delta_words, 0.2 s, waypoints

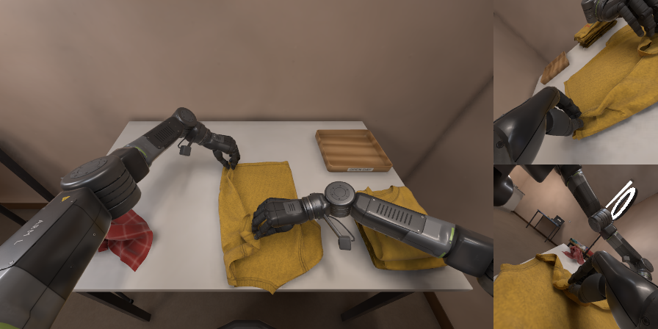R 31 525 252, -59 81 -8, -80 -59 -12, 0, tips 14 38 125, 21 49 125, 4 47 125, -12 47 122, -28 49 109. L -58 538 513, 17 98 0, -98 17 -4, 0, tips 15 -39 125, 21 -54 126, 6 -52 127, -13 -47 122, -28 -49 109. Base. Head 0 42. Camera 1349, 0 72 69, 100 0 0

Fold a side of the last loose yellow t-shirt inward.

R left 1 tipaway 0t507542475i497476488m501488493r500500500l500500500 L right 0t506456474i499524488m499515492r500500500l500500500 B500500500 E499500
